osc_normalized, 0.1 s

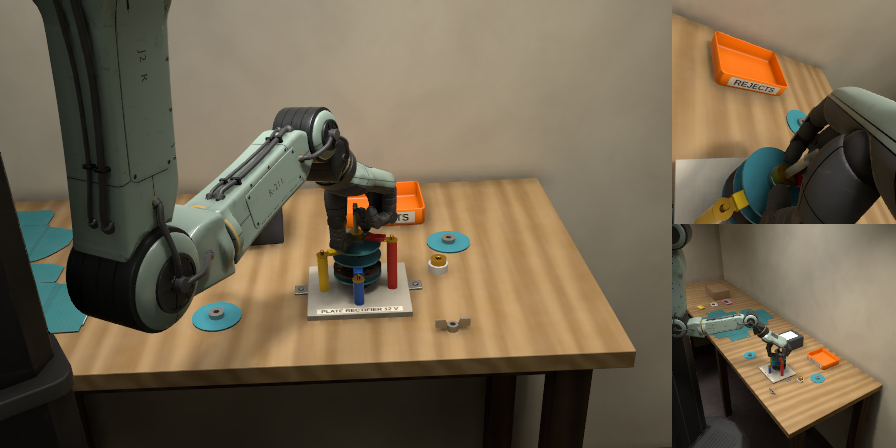R 441 210 942, 5 2 -100, 94 35 5, 15, tips 23 32 129, 23 80 131, 8 52 89, -14 48 79. Base. Camera -135 -673 1528, 46 76 -47, 84 -54 -5

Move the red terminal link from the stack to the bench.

[0.000, 0.000, 0.000, 0.000, 0.000, 0.000, 0.75, -0.003, 0.012, 0.000, 0.004, -0.015, 0.000, 0.000, 0.000, 0.000, 0.000, 0.000, 0.000, 0.000, 0.000, 0.000]
